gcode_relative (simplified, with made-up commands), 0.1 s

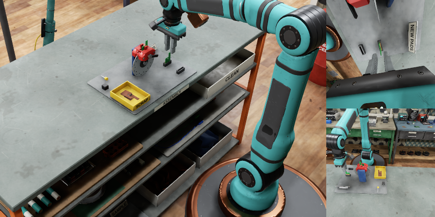R 582 -44 80, 0 -1 -100, 100 6 0, 19. Camera -399 1029 1071, 51 -54 -67, -70 -71 4

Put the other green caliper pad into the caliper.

G91 G1 X0.4 Y-0.1 Z-5.2 A0.4 B-0.2 C-0.5 S18.6
